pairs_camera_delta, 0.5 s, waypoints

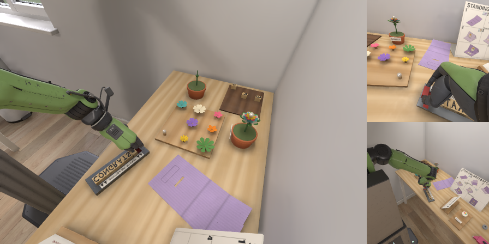R -167 70 626, 16 35 92, 74 57 -35, 12, tips 14 28 124, 15 65 125, 7 45 65, -10 42 58. Base. Camera 565, -1 -67 -74

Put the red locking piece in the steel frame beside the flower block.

position x=-4 y=+14 z=-2 rotation rx=-0.1 ry=+1.2 rz=+1.8 grip=-12 thumb thumb_x=+0 thumb_y=+6 thumb_z=-1 index index_x=+1 index_y=-6 index_z=-1 middle middle_x=+0 middle_y=+0 middle_z=+0 ring ring_x=+0 ring_y=-1 ring_z=+0 | base forward=+0 left=+0 turn_left=+0.0
